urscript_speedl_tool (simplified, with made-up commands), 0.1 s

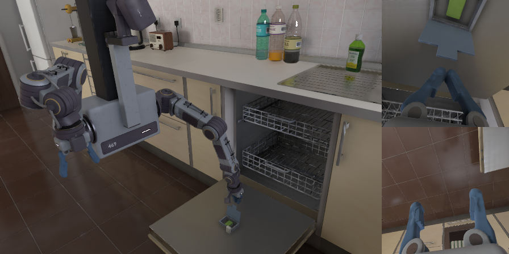R -319 388 626, 0 100 0, 73 0 68, 72. L 167 963 1129, 17 97 17, -68 -1 73, 0. Base. Camera 1316, -3 43 90, 100 7 0

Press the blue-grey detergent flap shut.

right: speedl(in_tool([0.000, 0.000, 0.000, 0.00, 0.00, 0.00]), a=5)
right: rq_move(0)
left: speedl(in_tool([0.099, 0.005, -0.003, 0.00, 0.00, 0.00]), a=5)
left: rq_move(255)
set_base([0.000, 0.000, 0.00])
